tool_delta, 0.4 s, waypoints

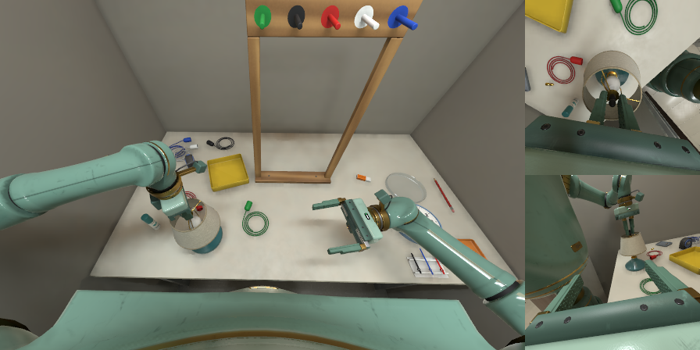R 163 451 171, -99 8 -14, -14 3 99, 110. L -215 459 218, 0 100 -1, 47 -1 -88, 20. Base. Camera 671, 0 80 61, 100 0 0

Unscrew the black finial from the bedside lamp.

R500500500 L500499500500500500487
